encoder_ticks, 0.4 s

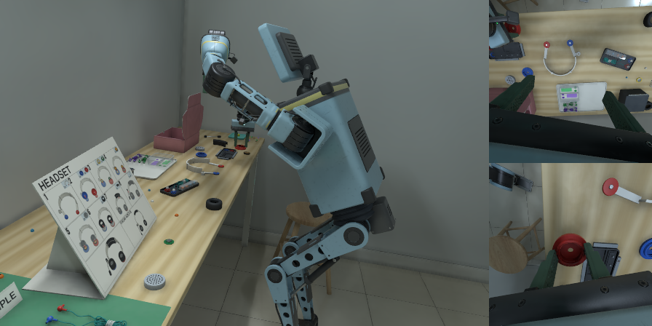R joints 109 39 -73 113 84 -102 128, 471 -163 97, 1 0 -100, 84 55 1, 43. L joints 147 14 -78 69 -71 115 -118, 522 73 379, 0 0 -100, 0 100 0, 110. Torso joints 345. Base. Camera -296 1514 586, 38 -87 -30, -90 -43 10
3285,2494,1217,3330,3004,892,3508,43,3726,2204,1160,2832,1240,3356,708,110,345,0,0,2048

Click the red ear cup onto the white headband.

3306,2328,1178,3162,2970,917,3506,33,3728,2203,1161,2830,1241,3358,708,110,344,0,0,2048
